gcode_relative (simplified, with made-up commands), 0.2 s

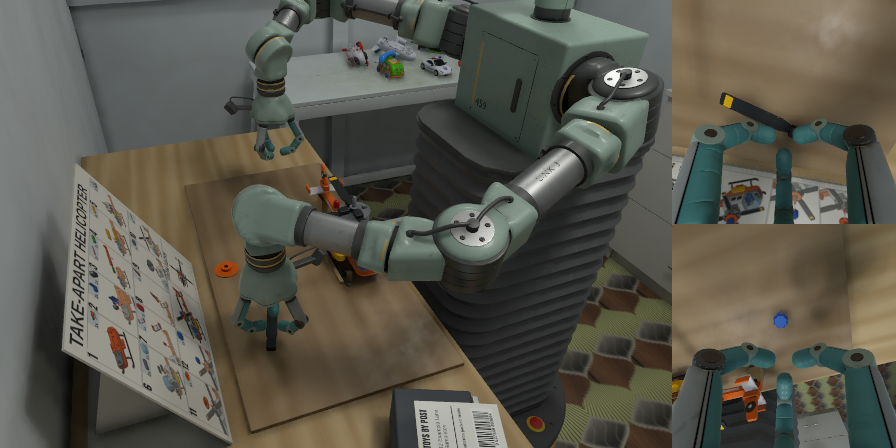R 470 -279 125, 0 0 -100, -75 -66 0, 22, tips 0 -19 133, 16 9 132, -16 10 132. L 601 149 44, -3 -7 -100, -63 78 -3, 22, tips 0 19 132, 16 -9 132, -16 -9 132. Base. Camera 734 745 686, -31 -75 -58, -93 37 2

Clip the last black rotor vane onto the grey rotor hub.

T1 G91 G1 X0.0 Y0.0 Z0.0 A0.0 B0.0 C0.0 S21.8
T2 G91 G1 X2.1 Y0.6 Z-4.9 A0.0 B0.0 C1.1 S22.3
